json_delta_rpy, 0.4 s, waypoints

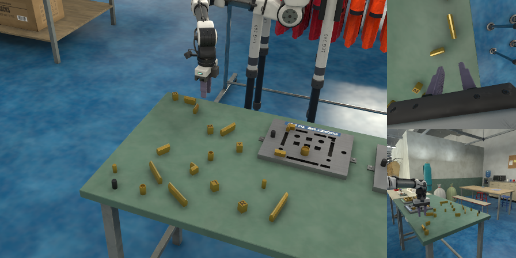R 633 -243 82, 0 1 -100, -99 11 1, 32. Base. Camera 2035 154 927, -78 -25 -57, -31 95 1

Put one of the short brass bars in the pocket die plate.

{"arm": {"position": {"x": -27.7, "y": -68.4, "z": -18.6}, "rotation": {"roll": -0.1, "pitch": 0.0, "yaw": -0.8}}, "base": {"forward": 0.0, "left": 0.1, "turn_left": 0.0}}
